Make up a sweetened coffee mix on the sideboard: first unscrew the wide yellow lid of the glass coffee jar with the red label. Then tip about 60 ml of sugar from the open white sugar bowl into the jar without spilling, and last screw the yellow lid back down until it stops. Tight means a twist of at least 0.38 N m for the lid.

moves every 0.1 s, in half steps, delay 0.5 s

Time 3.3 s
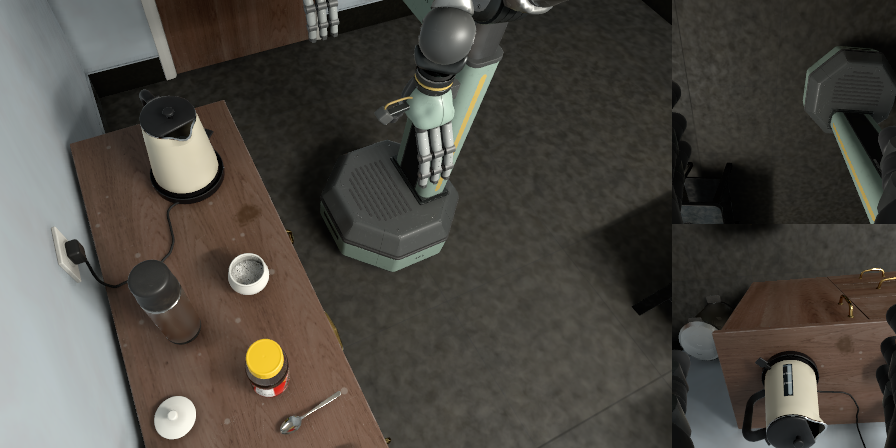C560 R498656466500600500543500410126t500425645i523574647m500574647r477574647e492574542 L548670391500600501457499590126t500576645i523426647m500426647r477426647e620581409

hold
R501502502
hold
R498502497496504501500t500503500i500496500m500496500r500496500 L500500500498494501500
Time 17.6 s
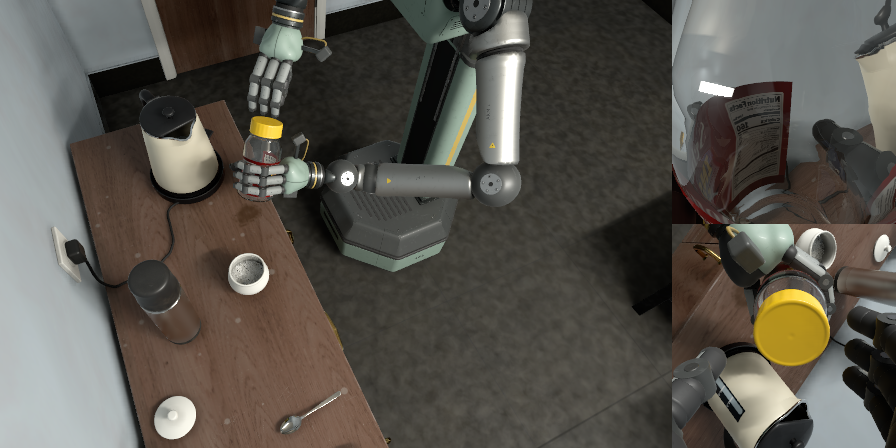C560 R480681425481582446478443421081t500451645i523549647m500549647r477549647e474605535 L463708403407471480468547582025t500529643i523484644m500486645r477482644e598701396

Rt500501500i500495500m500495500r500495500
Rt500504500
Ri500495500m500495500r500495500
Rt500505500i500495500m500499500r500495500
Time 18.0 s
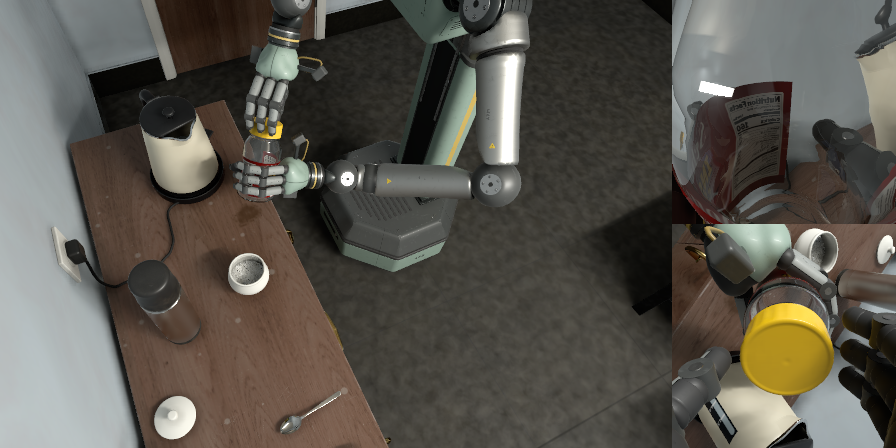C560 R479687420481582446478443421074t500454645i523546647m500546647r477546647e475609529 L463708403407471480468547582025t500529643i523484644m500486645r477482644e598701396

Rt500505500i500495500m500501500r500495500
Rt500505500i500495500m500501500r500495500
Rt500499500i500495500r500495500
Ri500495500r500499500 L502496503501500497500
Ri500495500
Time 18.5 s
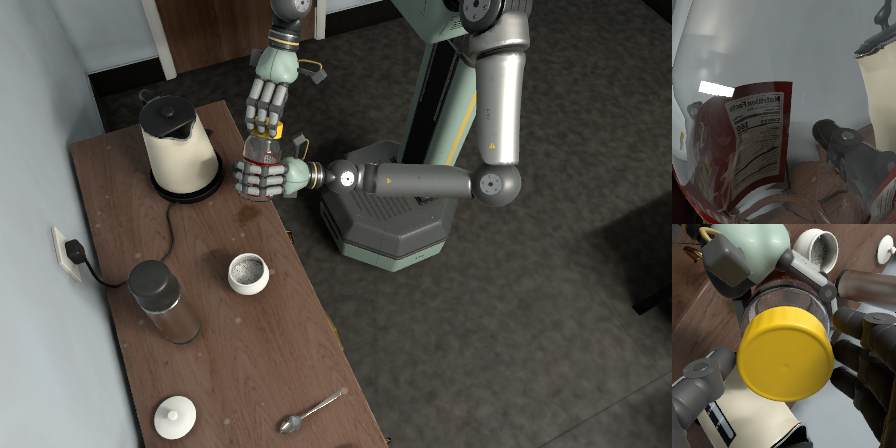C560 R479688419481582446478442421065t500458645i523539647m500540647r477539647e475610528 L463708403407471480468547582025t500529643i523484644m500486645r477481644e598701396

Ri500495500
Ri500495500
Ri500498500 L499496503
Rt500510499i500495499m500495500r500495499
